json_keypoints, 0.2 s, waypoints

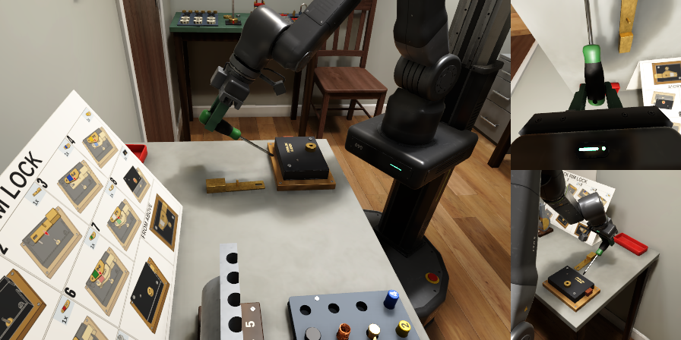R 609 -169 133, 44 -26 -86, 51 86 0, 33. Base. Camera 942 434 489, -50 -65 -58, -81 59 3
{"arm": {"points": [555.4, -137.4, 236.2, 595.0, -191.6, 133.3, 622.1, -146.1, 133.3]}, "base": [0.0, 0.0, 0.000]}

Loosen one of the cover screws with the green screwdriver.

{"arm": {"points": [555.8, -136.6, 236.4, 596.6, -188.7, 133.4, 621.2, -147.3, 133.5]}, "base": [0.0, -0.1, 0.000]}
